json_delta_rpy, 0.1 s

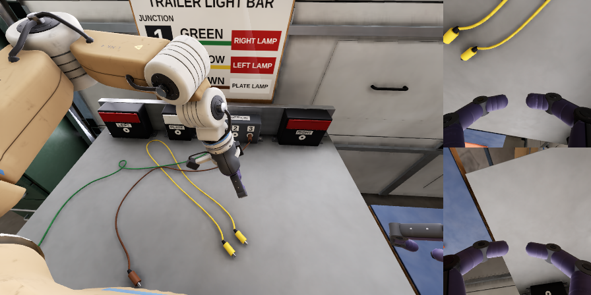R 283 -222 180, 17 0 -99, 0 100 0, 20, tips 0 -18 130, 0 18 130. L 360 72 90, 9 -34 -94, 86 50 -10, 20, tips 0 19 130, 0 -18 131. Base. Head 21 45. Camera 106 29 480, 66 25 -71, 36 -93 0

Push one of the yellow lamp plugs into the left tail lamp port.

{"right": {"grip": 0.16}, "left": {"position": {"x": -20.3, "y": -2.1, "z": -2.3}, "rotation": {"roll": -0.1, "pitch": -0.9, "yaw": -8.4}}}
